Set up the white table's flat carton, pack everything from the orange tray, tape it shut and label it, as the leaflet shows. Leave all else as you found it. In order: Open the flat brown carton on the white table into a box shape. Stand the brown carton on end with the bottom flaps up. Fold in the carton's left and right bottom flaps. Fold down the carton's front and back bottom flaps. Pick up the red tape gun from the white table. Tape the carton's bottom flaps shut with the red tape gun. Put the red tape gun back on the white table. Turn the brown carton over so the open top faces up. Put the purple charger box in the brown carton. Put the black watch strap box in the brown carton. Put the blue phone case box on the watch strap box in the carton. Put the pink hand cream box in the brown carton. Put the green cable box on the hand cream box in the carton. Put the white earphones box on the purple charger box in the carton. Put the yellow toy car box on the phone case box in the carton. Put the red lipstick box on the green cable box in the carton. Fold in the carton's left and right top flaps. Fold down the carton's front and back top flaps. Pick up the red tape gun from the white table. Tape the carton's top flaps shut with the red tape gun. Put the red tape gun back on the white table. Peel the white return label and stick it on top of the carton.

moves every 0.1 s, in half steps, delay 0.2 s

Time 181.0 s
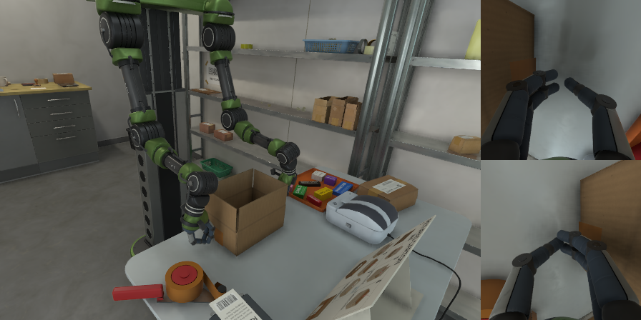C522 R471649444523593529568463564000t500495644i512503647m488506646e411575498 L545650514472594481564533570018t500520646i512482648m488487647e490575573

R465352535479500477500 L575386588507478477500i500492499
R467350535479500477500 L575388586507478477500t500501500
R467350535479500477500 L575388586507478477500
R467348537478498475500 L573388587507478477500
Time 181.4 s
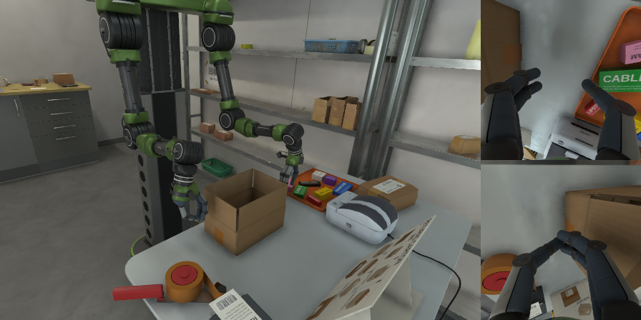C522 R465624449536592516563464569000t500495644i512503647m488506646e396580513 L558630529488598481558522579064t500542645i512460647m488461647e488577581

R467350537478498475500 L573386589507478477500t500499500
R467354535481498476500 L573386589507478477500
R468364533481500478500 L575386588509478477500
R474390528485500482500 L575388586509480477500
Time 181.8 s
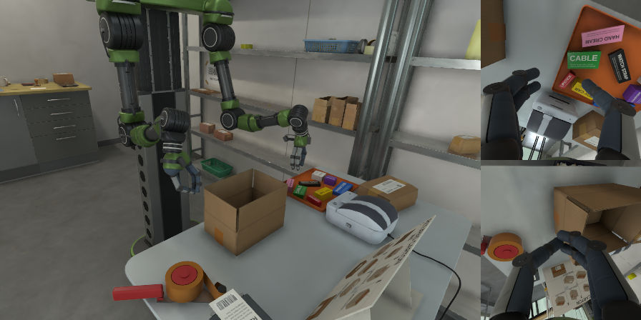C522 R461603454546589507558464573000t500495644i512503647m488506646e390580519 L569615541501599483551514585064t500541645i512460647m488461647e489577582

R481420521490500487500 L573388587509480477500
R490454512495500493500 L571390585507480479500
R495476505 L568396579507480479500
L554416565506484483500
